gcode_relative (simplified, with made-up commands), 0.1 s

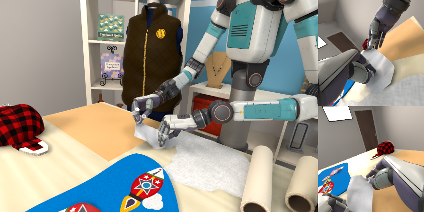R 446 104 847, 16 82 -55, 98 -9 16, 0, tips 14 46 121, 21 53 121, 3 49 124, -13 48 120, -28 50 106. L 369 156 793, 44 -8 -90, -89 14 -44, 0, tips 14 -48 120, 21 -52 120, 4 -47 123, -13 -48 120, -28 -50 106. Camera 481 741 1122, -15 -93 -32, -99 14 6

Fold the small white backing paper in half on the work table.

T1 G91 G1 X4.2 Y0.2 Z-7.3 A-0.5 B0.3 C-0.2 S0.0
T2 G91 G1 X0.6 Y-0.5 Z0.4
